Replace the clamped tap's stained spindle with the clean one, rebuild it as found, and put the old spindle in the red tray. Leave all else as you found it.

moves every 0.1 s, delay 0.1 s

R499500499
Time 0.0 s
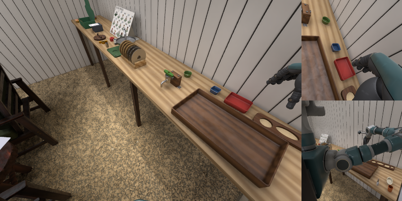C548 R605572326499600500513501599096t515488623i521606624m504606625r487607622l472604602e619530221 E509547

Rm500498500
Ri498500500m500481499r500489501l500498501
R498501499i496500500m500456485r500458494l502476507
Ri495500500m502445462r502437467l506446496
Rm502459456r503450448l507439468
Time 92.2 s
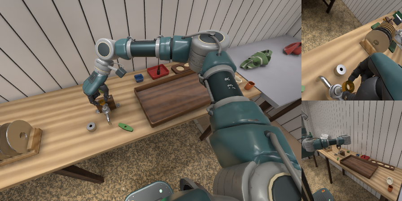C553 R442606329500600500425500434011t515529624i516564625m507545562r490543555l478542551e537551331 E479552

R499505499
R500506499
R500506499e499496500
R500506499
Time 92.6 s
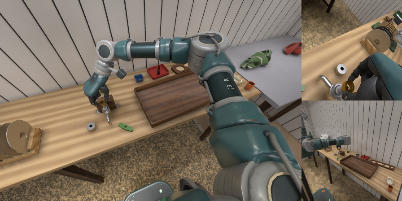C553 R442608329500600500425500434011t515529624i516564625m507545562r490543555l478542551e537552331 E479552

R499506499
R499507499
R499506499
R500506498
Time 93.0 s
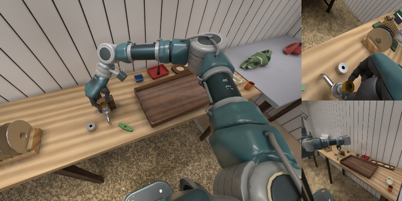C553 R442611329500600500425500434011t515529624i516564625m507545562r490543555l478542551e537553331 E479552

R500506498
R500506499
R499506499
R499506499
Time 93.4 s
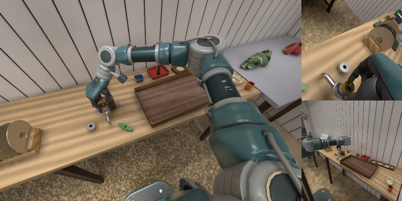C553 R442613329500600500425500434011t515529624i516564625m507545562r490543555l478542551e537554331 E479552

R500506499
R500506499
R500506499
R499506499
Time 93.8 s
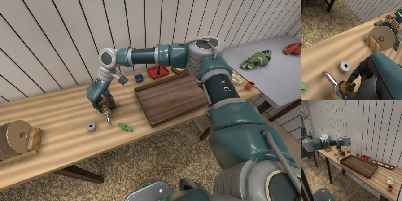C553 R442616329500600500425500434011t515529624i516564625m507545562r490543555l478542551e537556331 E479552

R499506498t499508498
R499505498
hold
R500501499
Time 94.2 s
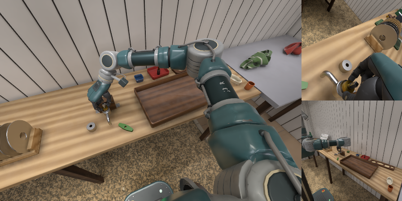C553 R442617329500600500425500434011t514529624i515564625m507545562r490543555l478542551e537556331 E479552

hold
hold
Rt501504499i501496499
R499500499t501500500i500499500
Rt500499500i500501500
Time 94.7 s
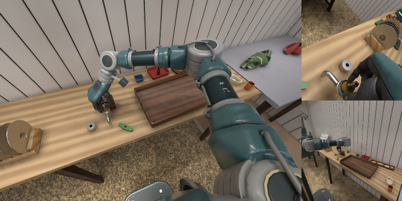C553 R442617329500600500425500434012t514528624i516565625m507545562r490543555l478542551e537556331 E479552

Rt500498500i500502500
Rt499498500i500502500
Rt500497500i500503500
Rt500495500i500506500m500499504r500498504l500499503
Rt501495500m500498507
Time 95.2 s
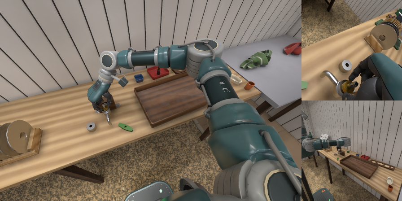C553 R442617329500600500425500434017t514525624i516568625m507545562r490543556l478542551e537556331 E479552

Rm500499508r500498507l501498506
R500500499t501497500i500502500m500500507r500500504l501499504
R500497499t500493500i499507500m500500505r500500504l500500503
R500493498t500491500i499509500l500500502
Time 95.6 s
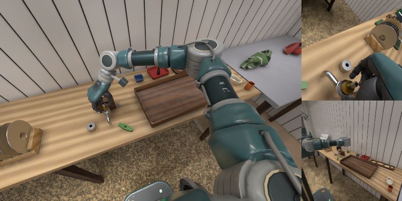C553 R442617329500600500425500434023t515520624i515573625m507544572r490541562l478540557e537556331 E479552

R499484498500499500500r500500502
R496475496500498500500e496481500
R488470491500493500500r500499501l501500501e488478499
R480471484501488500500r500499501
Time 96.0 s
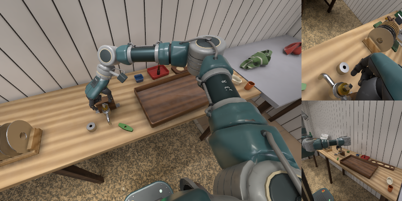C553 R441609328500600500426500433035t515512624i515582625m507543574r490541565l478540558e535551331 E479552

R472483478500483500500
R468499475500480500500r500500501l500499501
R472521478500478499500e455510494
R479536484500478499500e458516493
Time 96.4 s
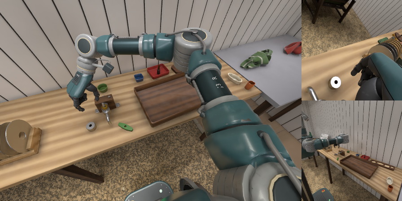C553 R430603320499600500446500416036t515512624i515582625m507543574r490540566l479539559e518551330 E479552

R486545489500479500500e465523491
R490545491500480500500e467524490
R493535493500485500500e475516491
R496522495500491500500
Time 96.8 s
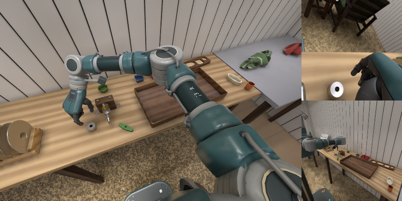C553 R424621315500600500474500404036t515512624i515582625m507543574r490540566l479539560e505562325 E479552

R498509498501496500500
hold
R500501500
hold
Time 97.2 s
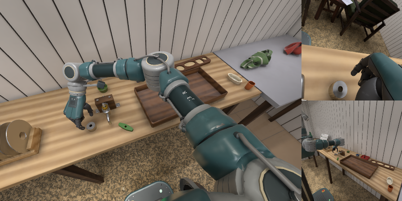C553 R424625314500600500479500402036t515512624i515582625m507543574r490540566l479539560e503563325 E479552

hold
hold
R500504498
R499508497
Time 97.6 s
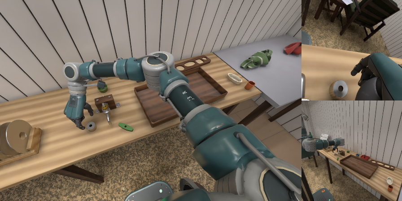C553 R424625315500600500479500402036t515512624i515582625m507543574r490540566l479539560e503563325 E479552

R499515497
R499520498
R500522498
R500519498t500503500i500497500
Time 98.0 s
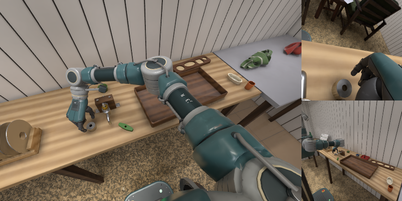C553 R424632314500600500479500402036t515512624i515582625m507543574r490540566l479539560e502568324 E479552

R500513498t501504500i501496500
R500508499t501512499i501489499m500500498r500500498l500501498
Rt500502500i500498500m500500501r500499500l500501500
Ri500502500r500500501
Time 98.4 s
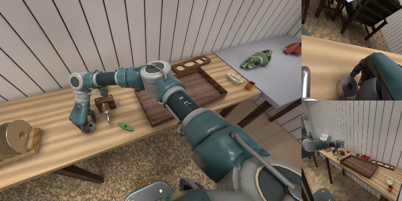C553 R424636314500600500479500402025t516519624i515574625m507543573r490540565l478539559e502570323 E479552

R499501499t500500501i500498500r500500501
Rt500511499i501488499m500500498r500501498l501500499
Rt501520496i502479496m500500497r500500497l501500497
Rt500502500i500499500m499500500r500500501l500499500
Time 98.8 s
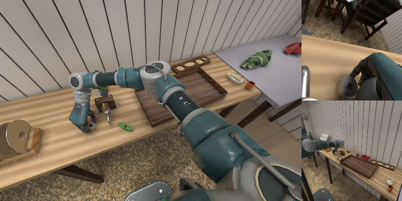C553 R423636314500600500479500402022t515520624i515572625m507543573r490541564l479540558e502570323 E479552

Rt501510499i501492499m499500500r500500499l500499500
Rt502518496i502483496m500500497r500501498l500501498
Rt502523494i502479494r500500497l501501497
Rr500500497
Rt502523494i503477494m500500497r500500497l500500498
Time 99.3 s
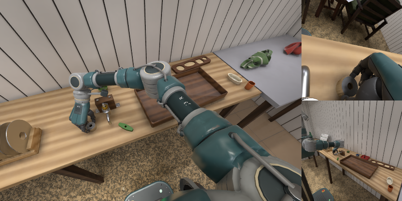C553 R423636314500600500479500402021t515521624i515572625m506543570r490541562l479540556e502570323 E479552

Rm500500497l500500498
Rm500500497r500500497l500500498
R500500499m500500497l500501498
R501495499500496500500m500500497r500501497l500501498
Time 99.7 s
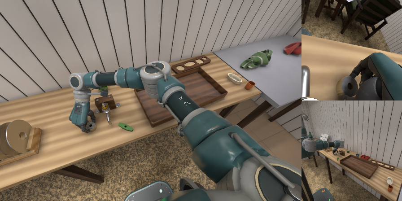C553 R423636314500600500479500402021t515521624i515572625m506543566r490541559l479540554e502570323 E479552

R502487500500491500500e493485500
R505474503500484500500m500501498l500501498
R508461507500477500500r499501499
R512452508500473500500
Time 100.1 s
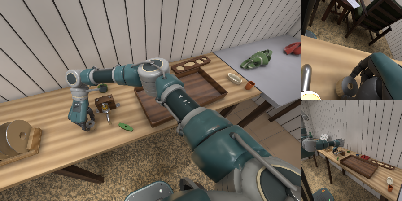C553 R425628315500600500496500400021t515521624i515572625m506544563r490541557l478541551e499564323 E479552

R513449509500472499500e489466496
R516449511500471499500e487465496
R517453513500471499500e491467495
R522465516500472499500e497473497
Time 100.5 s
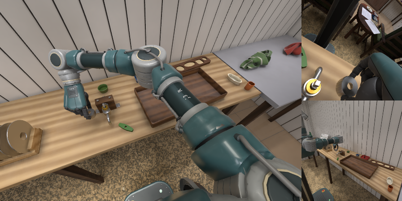C553 R431608320499600500537500407022t515521624i515572625m506544563r490542556l478542551e496553322 E479552

R527479520500474499500e504478500
R524494518500480499500e507485501
R518505513500487500500e505493503
R509510505501494499500e503498501
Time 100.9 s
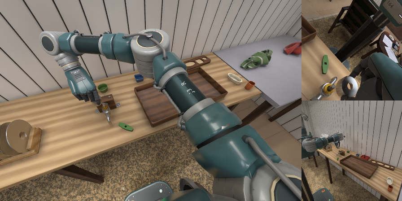C553 R441601329499600499567500425022t515521624i515572625m506544563r490542556l478542551e498547323 E479552

R503508501501498499500
hold
hold
hold
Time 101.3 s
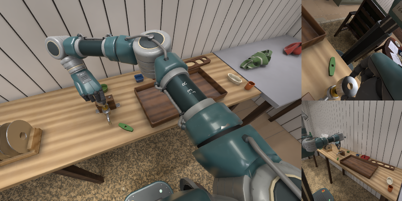C553 R442603329500600500568500427022t515521624i515572625m506544563r490542556l478542551e499548323 E479552

R500501499
R500502499
R500504499500500501500
R500504499
R500504499
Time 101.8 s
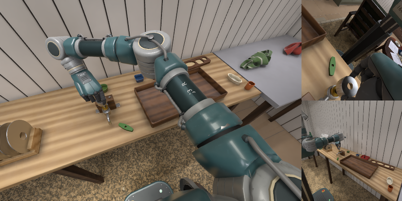C553 R442604330499600500568500427022t515521624i515572625m506544563r490542556l478542551e499549323 E479552

R500505499
R500506499
R500506498
R500506498
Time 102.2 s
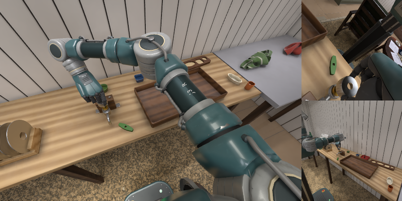C553 R442606330499600500568501427022t515521624i515572625m506544563r490542556l478542551e499550323 E479552

R500506498
R500506499
R499506499
R499506499
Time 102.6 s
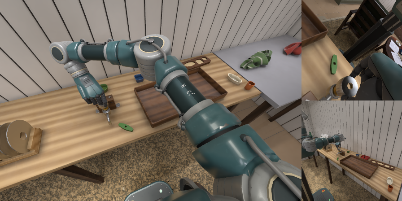C553 R442608329499600500568500427022t515521624i515572625m506544563r490542556l478542551e499551323 E479552

R500506499
R500506499
R500506499
R500506499
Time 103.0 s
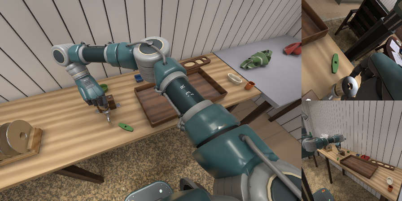C553 R442610330499600500568500427022t515521624i515572625m506544563r490542556l478542551e499553323 E479552

R500506499
R500505498
R500505498
R500506499
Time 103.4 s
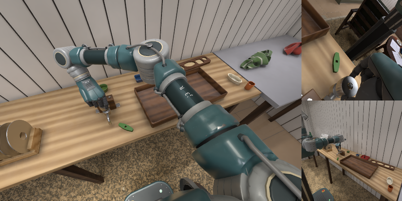C553 R442613329499600500568500427022t515521624i515572625m506544563r490542556l478542551e499554323 E479552

R500506499
R500506499
R500506499e498496499
R500506499
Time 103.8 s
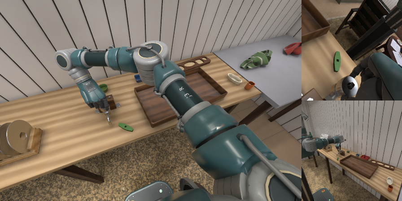C553 R442615330499600500568500427022t515521624i515572625m506544563r490542556l478542551e498555323 E479552

hold
R500501499
hold
hold
hold
